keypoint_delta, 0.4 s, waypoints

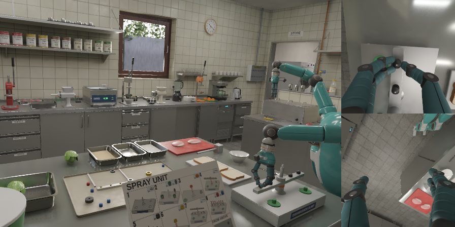R 831 196 2047, 0 100 0, -30 0 -96, 126, tips 0 -75 146, 12 74 147, -12 74 147. L 437 505 1080, -12 98 -14, -56 5 83, 10, tips 0 14 145, 12 -15 147, -12 -12 146. Base. Camera 640, 1 19 98, 100 -6 0

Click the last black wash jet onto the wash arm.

R499500500 L479501486543504515531505532t500493498i500505498m500505498 B500500500
